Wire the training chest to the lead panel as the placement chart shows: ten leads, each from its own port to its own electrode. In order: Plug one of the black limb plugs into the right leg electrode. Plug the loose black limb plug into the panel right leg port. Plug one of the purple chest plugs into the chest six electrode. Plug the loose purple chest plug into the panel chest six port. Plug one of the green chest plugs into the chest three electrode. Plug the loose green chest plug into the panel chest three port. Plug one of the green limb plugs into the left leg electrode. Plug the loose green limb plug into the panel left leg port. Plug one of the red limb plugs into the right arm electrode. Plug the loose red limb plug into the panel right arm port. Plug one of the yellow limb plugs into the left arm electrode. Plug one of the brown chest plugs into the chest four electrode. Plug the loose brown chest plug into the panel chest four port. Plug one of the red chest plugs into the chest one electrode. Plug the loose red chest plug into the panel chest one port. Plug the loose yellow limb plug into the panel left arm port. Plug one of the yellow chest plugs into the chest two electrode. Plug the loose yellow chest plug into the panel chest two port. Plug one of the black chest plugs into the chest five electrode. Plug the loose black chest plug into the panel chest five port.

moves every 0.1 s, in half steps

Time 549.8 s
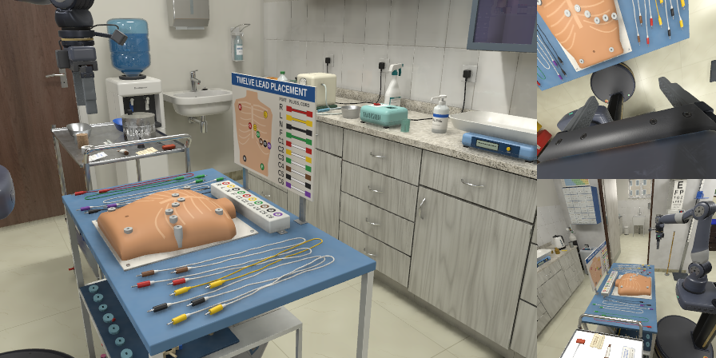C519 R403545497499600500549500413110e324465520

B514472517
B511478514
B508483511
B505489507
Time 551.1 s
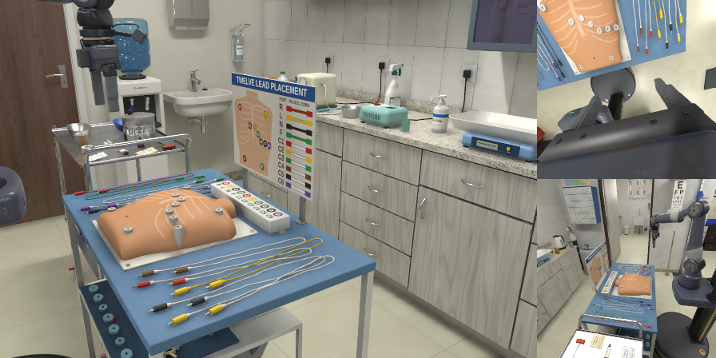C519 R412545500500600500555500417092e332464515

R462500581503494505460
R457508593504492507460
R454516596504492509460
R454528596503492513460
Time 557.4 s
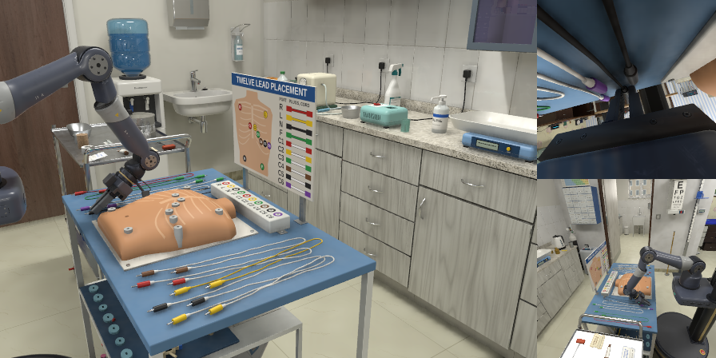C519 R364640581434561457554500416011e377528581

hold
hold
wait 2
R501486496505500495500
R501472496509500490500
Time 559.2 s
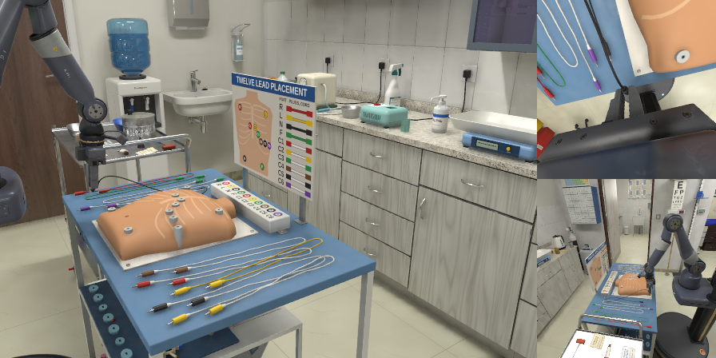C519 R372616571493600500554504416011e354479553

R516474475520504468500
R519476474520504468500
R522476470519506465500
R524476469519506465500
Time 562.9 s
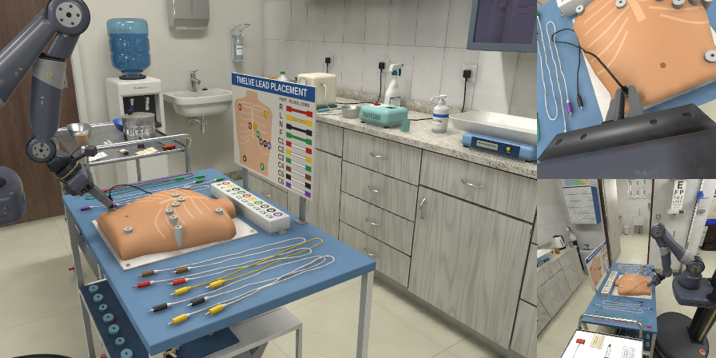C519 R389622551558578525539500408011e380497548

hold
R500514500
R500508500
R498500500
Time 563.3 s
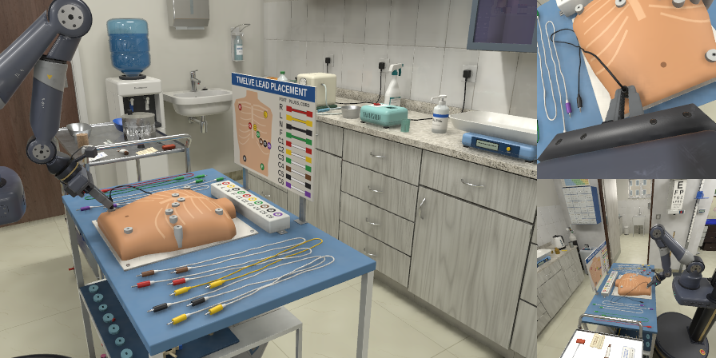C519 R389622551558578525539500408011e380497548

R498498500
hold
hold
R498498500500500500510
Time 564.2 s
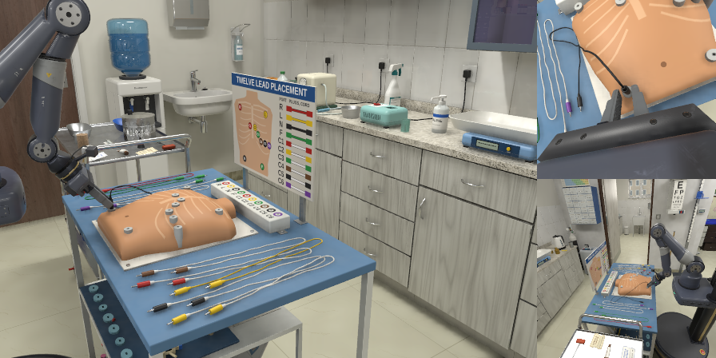C519 R389622551557579524539500408021e379496548

R495480497499500504500
R488458497499502506500
R483436502499502512500
R479424511498502518500
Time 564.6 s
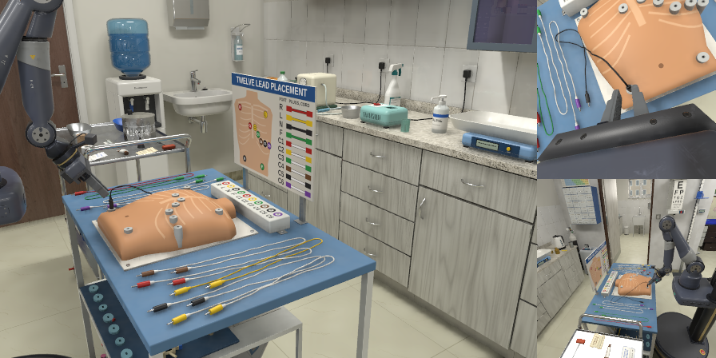C519 R387612551552583523538502408021e367483543

R482422533496498526500
R485432556496494532500
R493454564494492534500
R501478564489492536500
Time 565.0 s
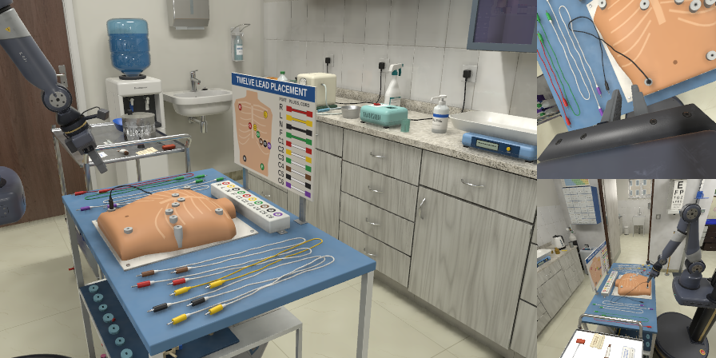C519 R384599563531593520541506409021e339467533

R503498563487494536500
R505506557487494536500
R505514547485496536500
R504520542485496536500
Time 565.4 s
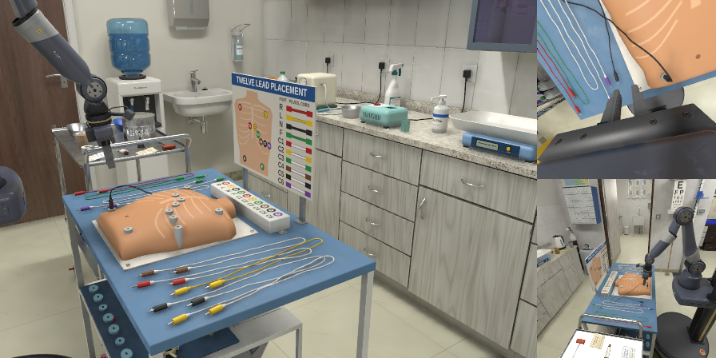C519 R385601573507599511542507410021e345471541

R503524540483498535500
R506526536483498535500
R505528532484498533500
R503532530482498533500
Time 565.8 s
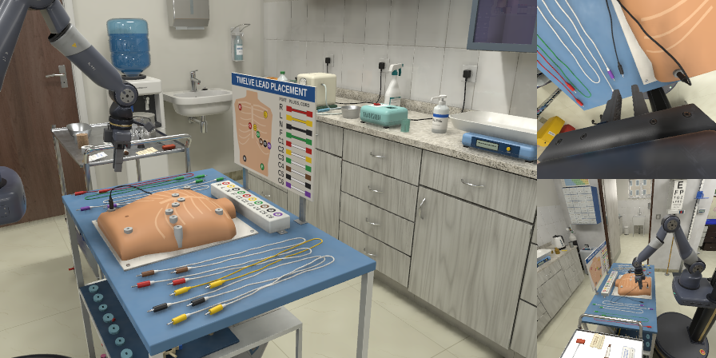C519 R387607583478598497542506409021e358480552

R504534526482498533500
R503536521482500533500
R502538519482500533500
R500540516482500533500
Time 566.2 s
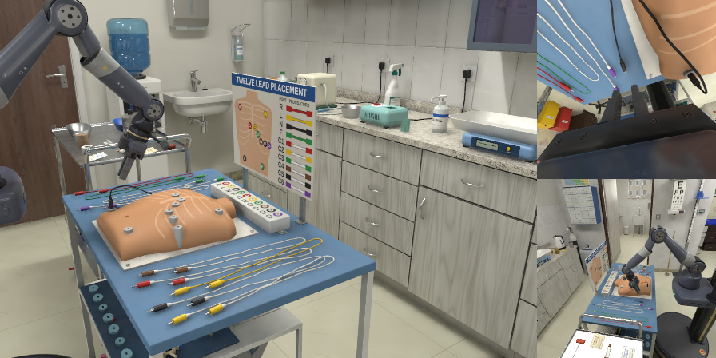C519 R388615588455588483541503409021e370496563

R501544513482500533500
R500544508482498531500
R499542506485498529500
R497536503488500524500
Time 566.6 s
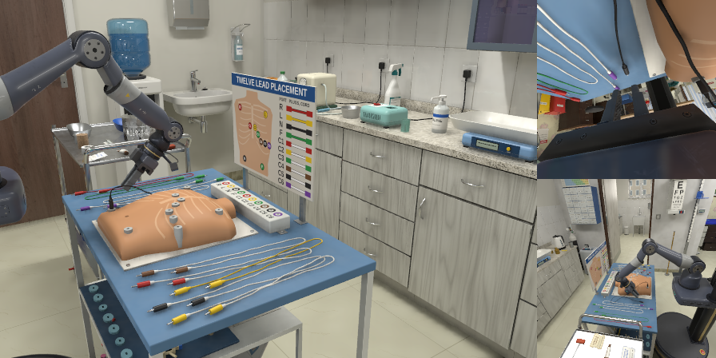C519 R388625590436572472541501409021e380517571

R498530500490500516500
R499524498494500509500
R499514498
R499504498
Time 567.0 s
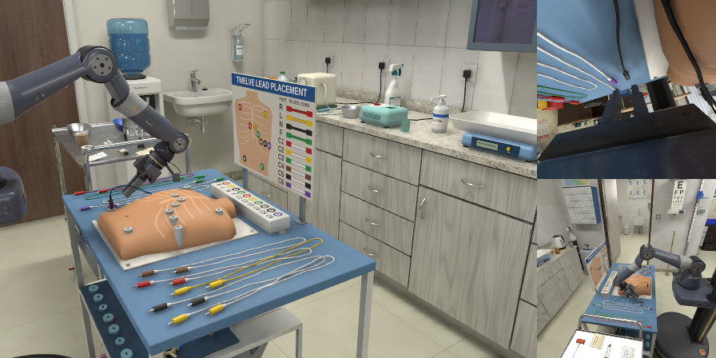C519 R388629590432567469541500409021e383527573

hold
hold
R486506490500500502500
R474516481499502504500
R464526477496502507500
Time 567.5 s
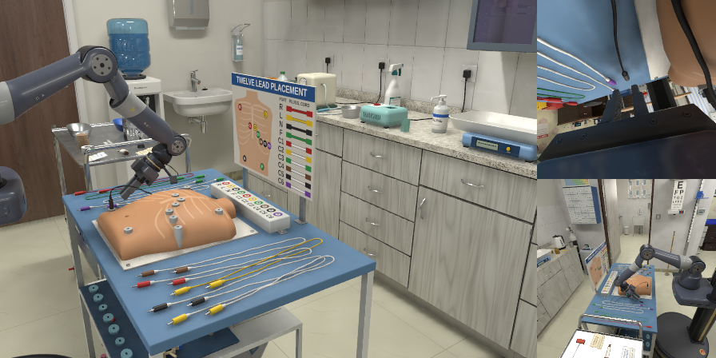C519 R385631588431566469541500409021e383527573

R466532479496502509500
R477532486498502508500
R490526491
R497518495500500500500
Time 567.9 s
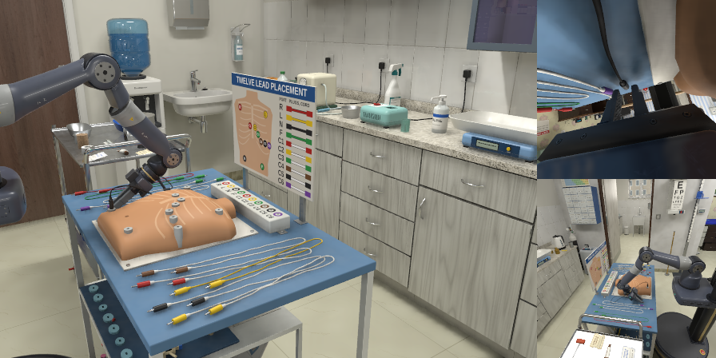C519 R380638586427561469539500408021e384532574

R500510498
R500508500
R498506500500500500479
hold
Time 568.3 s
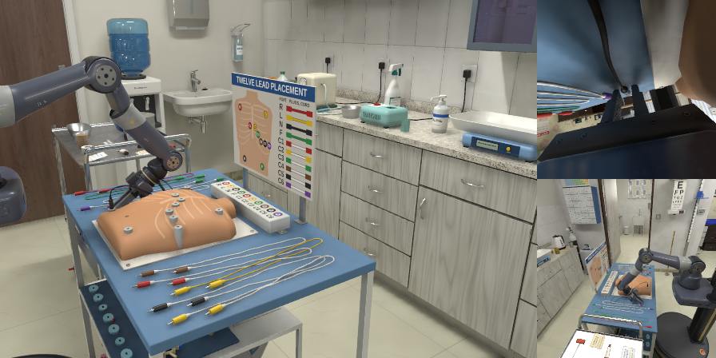C519 R380640586427561469540500408021e385534575

hold
R498500500
hold
hold
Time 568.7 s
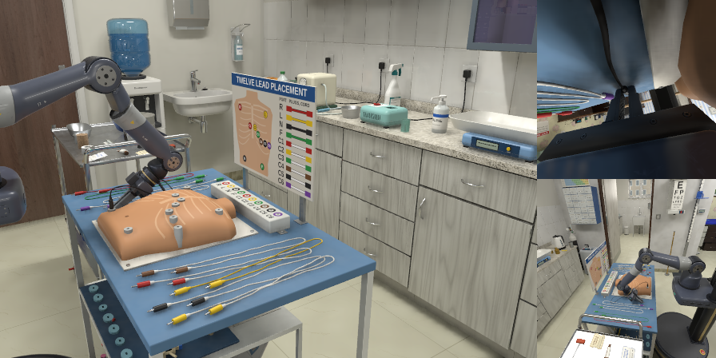C519 R380640586427561468540500408009e385534575

hold
hold
hold
R500480500503500497500
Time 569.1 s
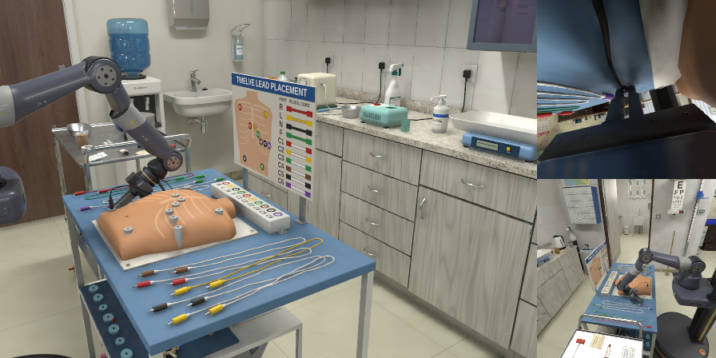C519 R380640586427561469540500408010e385534574

R502458500506500491500
R506434499510498484500
R512420501514498477500
R522416503517498471500
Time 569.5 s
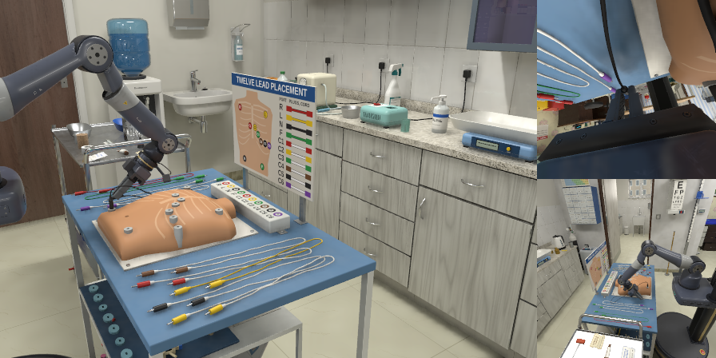C519 R382627586435571473540502409010e380517571

R530418505520500470500
R537424507520500470500
R544434506520500470500
R551442508518502467500
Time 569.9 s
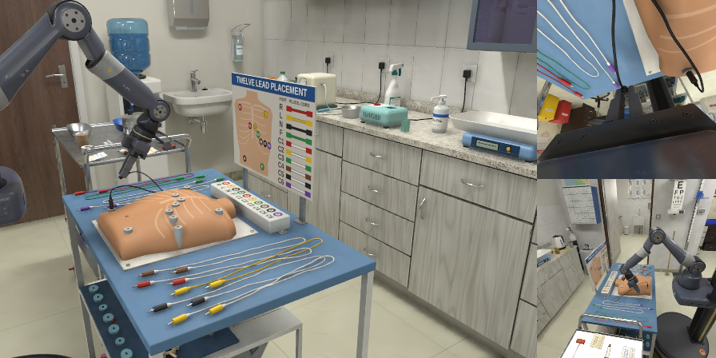C519 R388613588451586483541505409010e372497562

R557446510518502467500
R559454512518502467500
R565460513518502467500
R575466514519502465500
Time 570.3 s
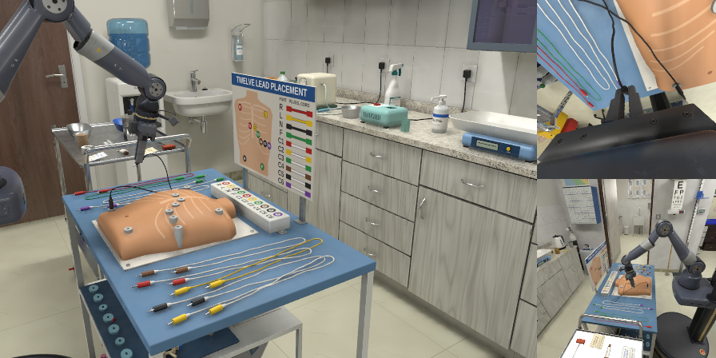C519 R403601591477597498542508410010e366487555

R581474515519502465500
R584482518517502465500
R590488520517502465500
R598498519515500464500
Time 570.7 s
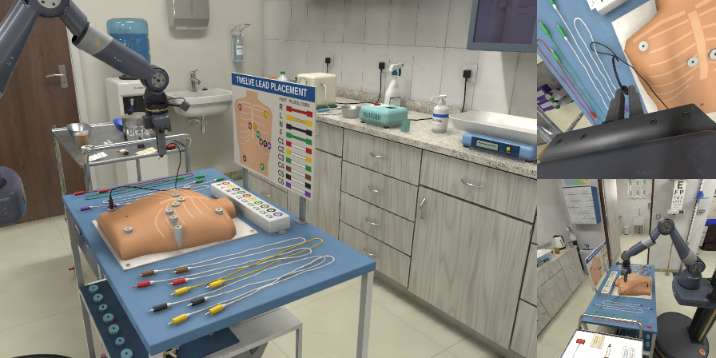C519 R422597595503599511543509410010e365485552

R604506521515500464500
R605516523513500464500
R607524524512500466500
R605534523512498466500
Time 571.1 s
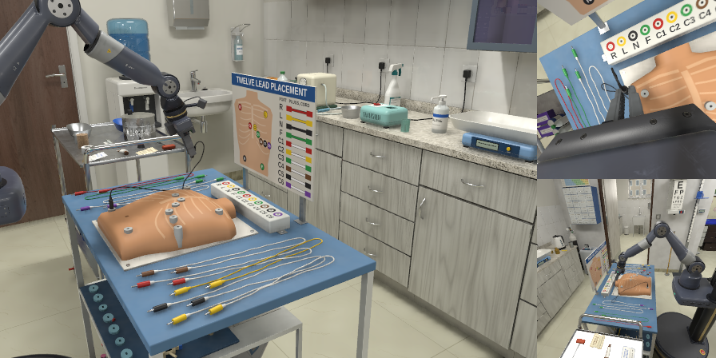C519 R445600600527594521545506411010e372492554

R604544523510498467500
R594554520509498469500
R586560519508498473500
R568562516508498477500
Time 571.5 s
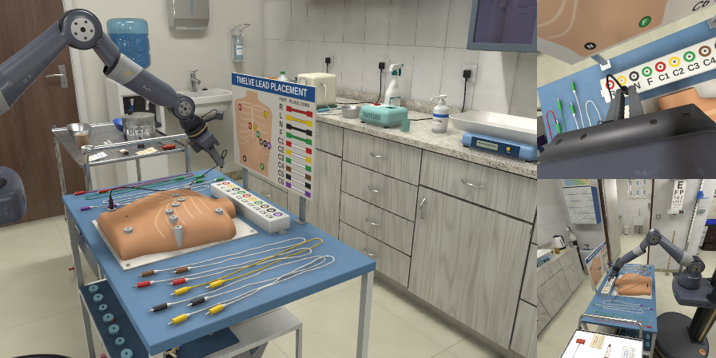C519 R466611605547584528548502412010e383506558

R549560512504498482500
R529548507502500490500
R514536503501500496500
R504518501
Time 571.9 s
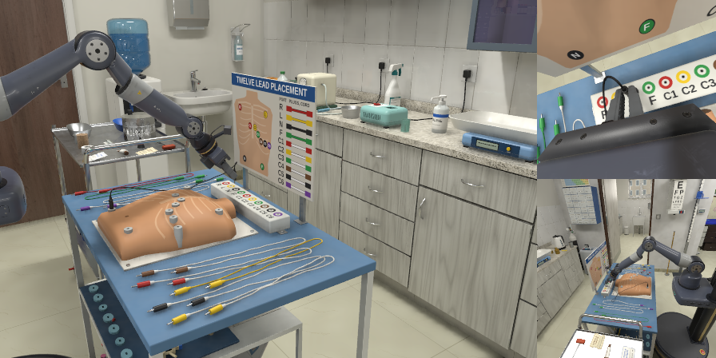C519 R474622607553579530549500413010e388518560

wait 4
R499498498
hold
hold
R500502492
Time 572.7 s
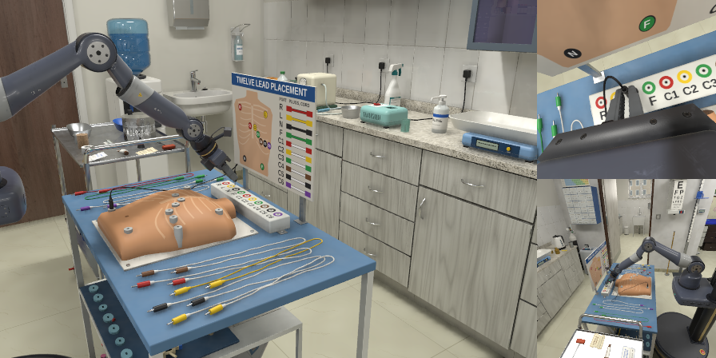C519 R474623607553579530549500413010e388518560

R501508488
R500512490
R499512496
R500508500
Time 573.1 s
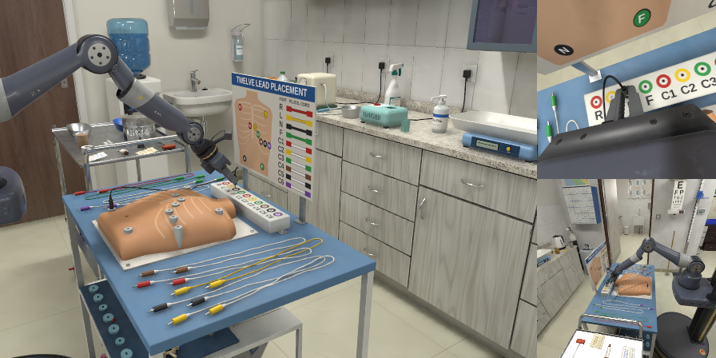C519 R474625606553579530549500413010e389520559

R500508500
R500508500
R499508498500500500500
hold
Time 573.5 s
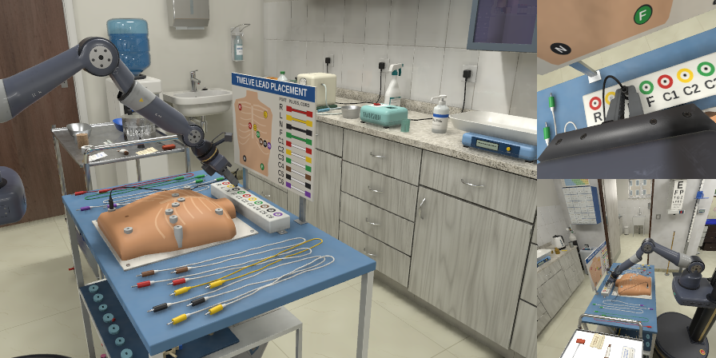C519 R475627606554579530549500413010e390521560

hold
R497520497
R497536497
R497536495
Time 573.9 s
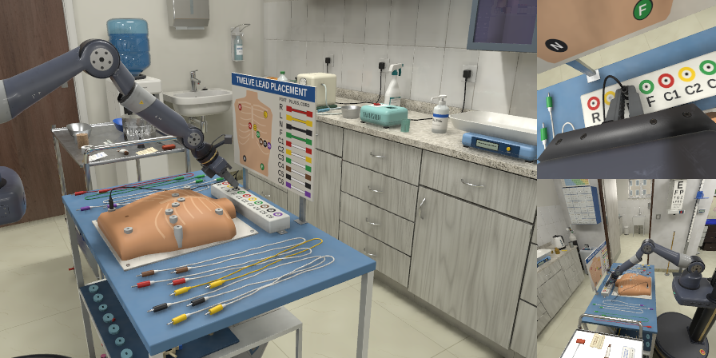C519 R475628606554578530549500413010e390523560

R495538495
R497530495
R497526497
R497512497
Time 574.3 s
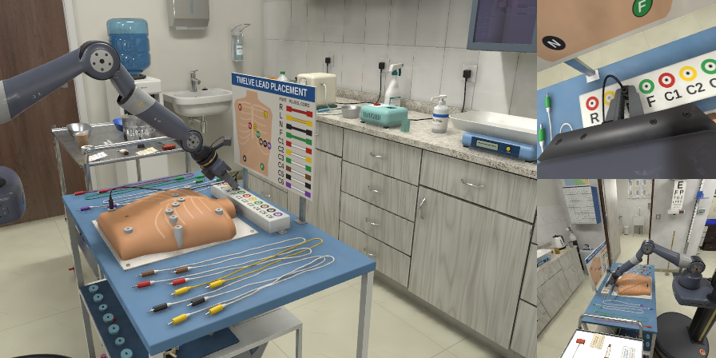C519 R475629606556577531549500413011e391524560

R497498497
R497494495
hold
hold
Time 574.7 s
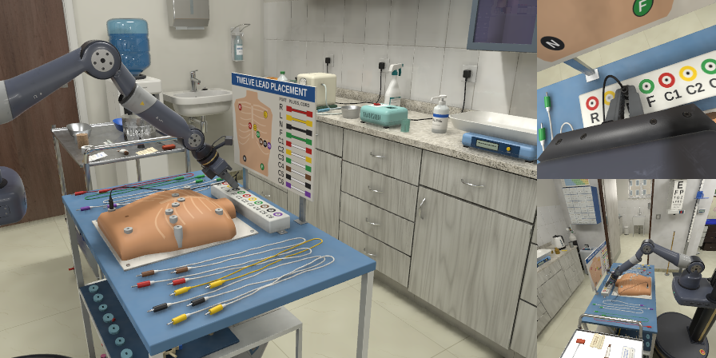C519 R475629606554579530549500413011e390523560

R497494497500500500510
hold
hold
R499498498
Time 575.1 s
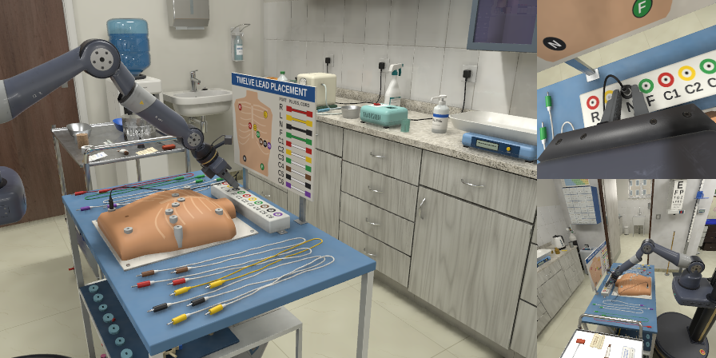C519 R474629606554579530549500413021e390522560

hold
hold
R495478497500500502500
R487456493499502504500
R474434490500504508500
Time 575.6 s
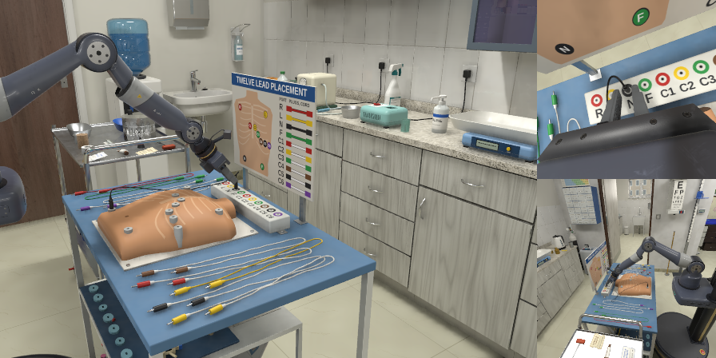C519 R473623605552580529548501412021e389518559

R460422488499504512500
R444418486498502518500
R427424487497502522500
R411432485496502526500
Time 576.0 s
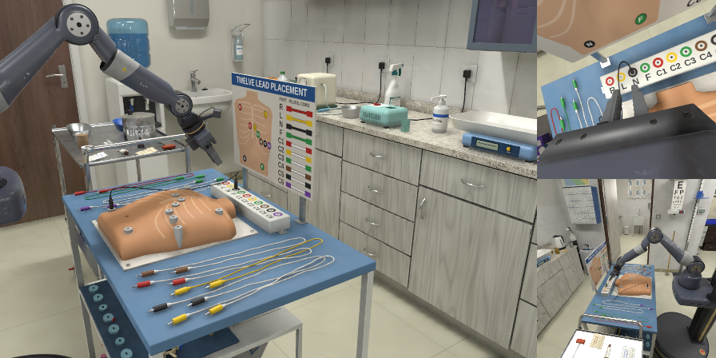C519 R459606602542587527545506411021e380501556

R401448484493502527500
R392462486491500531500
R386474487490498535500
R384486487489498536500
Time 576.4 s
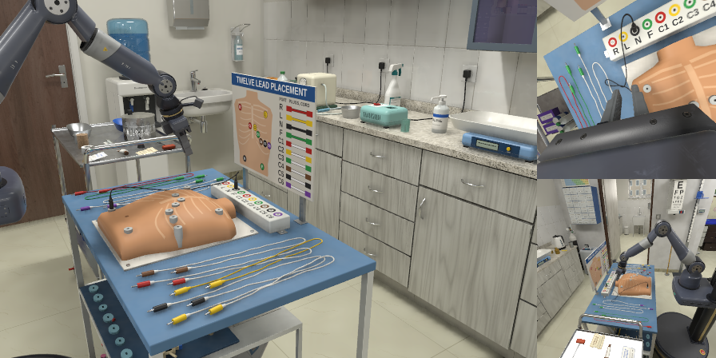C519 R436598599520596521544510411021e369489553

R383498488487498536500
R387508489485496536500
R393514491485496536500
R397520492483496537500
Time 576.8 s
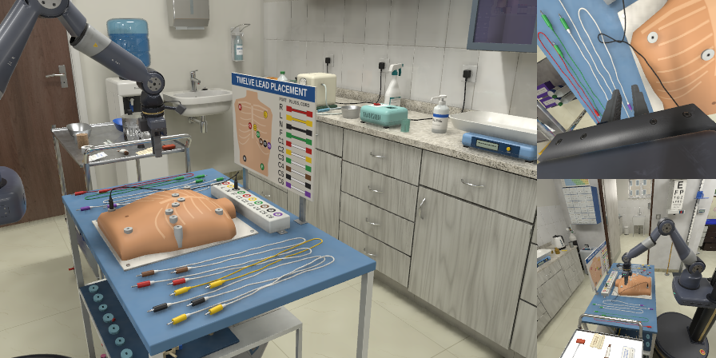C519 R412600597494599510543512410021e364485554

R401524491481494537500
R405528492481494535500
R409530493481494535500
R414534492480494532500
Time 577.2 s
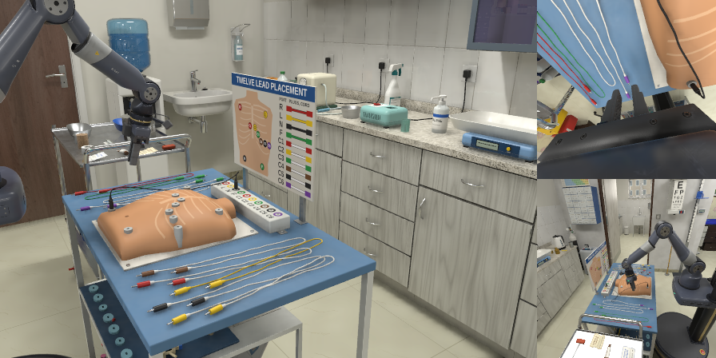C519 R394605596472596497544510411021e364489560

R417536493480492532500
R421538493478492532500
R423542494478492530500
R425548494478492530500
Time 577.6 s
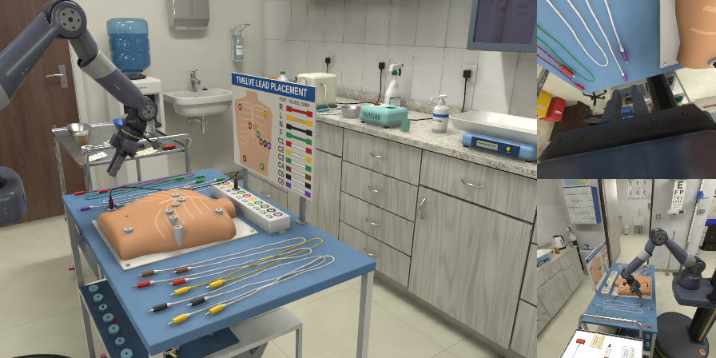C519 R375615595449583478547505412021e367498569

R430552493477492527500
R442552494478492523500
R456546496483494521500
R470540495488496514500
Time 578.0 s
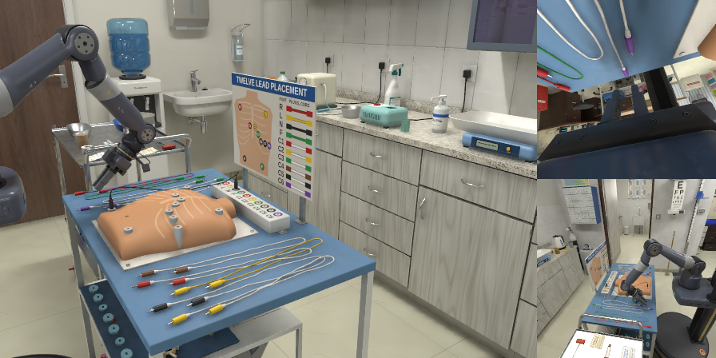C519 R364625594439570464551501414021e369513580

R485530494494498507500
R493516496497500503500
hold
R500498498
hold
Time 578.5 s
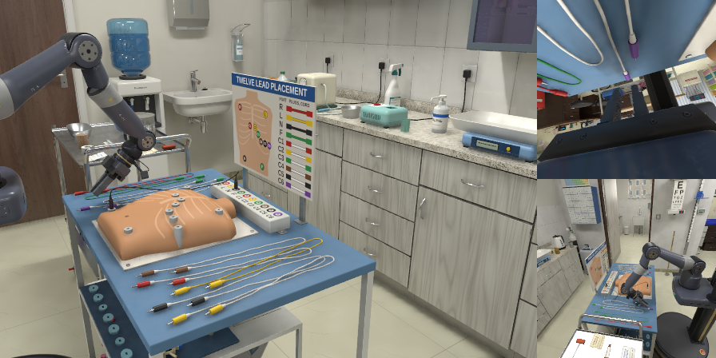C519 R362629594436567461552500415021e370519583

hold
hold
hold
R500498498
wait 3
R487506487500500502500
R475516477499500504500
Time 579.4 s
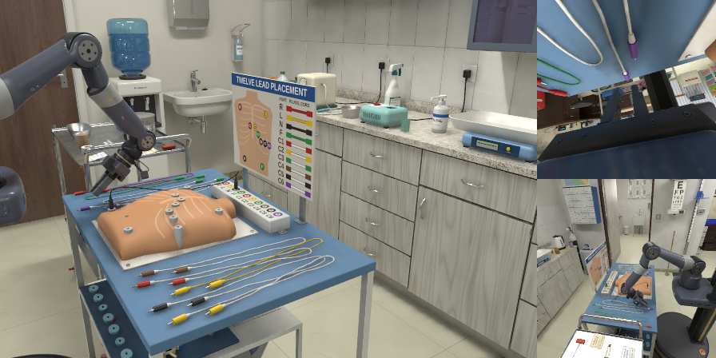C519 R361630593436566461552500415021e370519583

R469526474496502507500
R469532476494502509500
R479532483
R492526492500500502500
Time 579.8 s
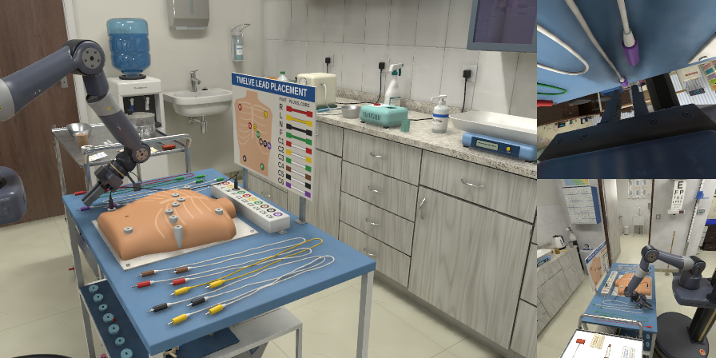C519 R355637588433562460551500414021e371524584

R497518497
R499510498
R500508498
R500506498500500500479
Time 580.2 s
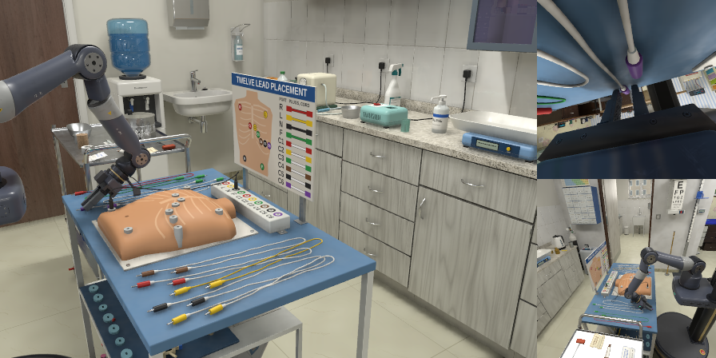C519 R355640588432561460551500414021e372527585

hold
R500500498
hold
R498500500
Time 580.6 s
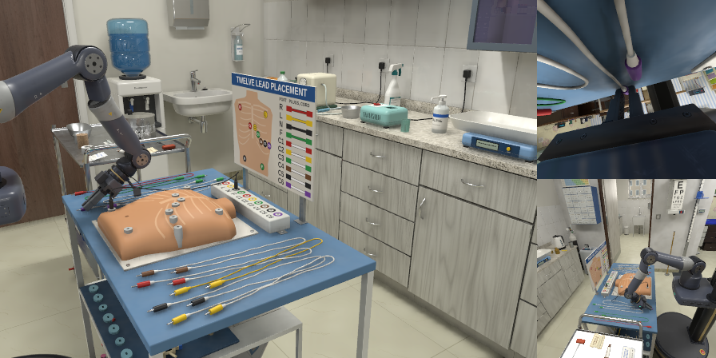C519 R355640588432561459551500414011e372527585

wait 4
R499480498503500497500
R500458498508500492500
R506436493514500485500
R511424488517502479500
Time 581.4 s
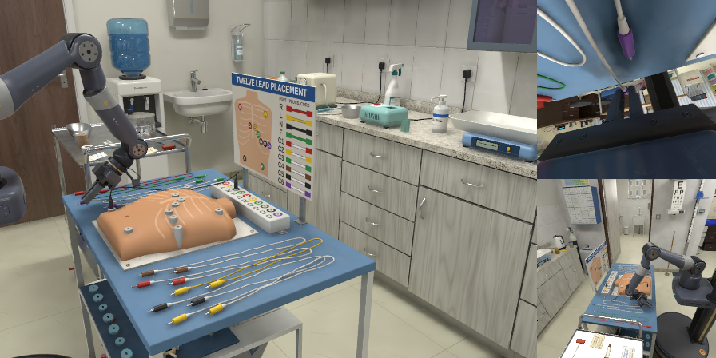C519 R355634588435566462551501414011e369516582

R519418482519504474500
R524418477521506472500
R530424470521508472500
R535434467519508472500
